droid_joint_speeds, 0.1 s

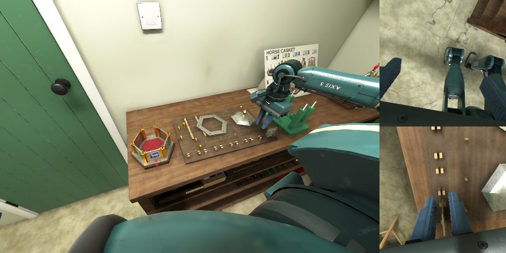R joints 83 99 -86 111 -90 87 -75, 317 -497 109, 0 0 -100, 100 -7 0, 18. L joints -7 130 21 133 127 -71 47, 304 263 233, 1 0 -100, 0 -100 0, 110. Torso joints 371. Base. Head -29 43. Camera 101 -41 483, 63 -36 -69, -49 -87 0

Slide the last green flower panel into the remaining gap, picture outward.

[0.22, 0.20, -0.37, -0.42, -0.01, -0.15, -0.17, 0.83, -0.01, 0.00, 0.00, 0.00, -0.01, 0.01, 0.00, 0.00, 0.003, 0.000, 0.000, 0.00, 0.00, 0.00]
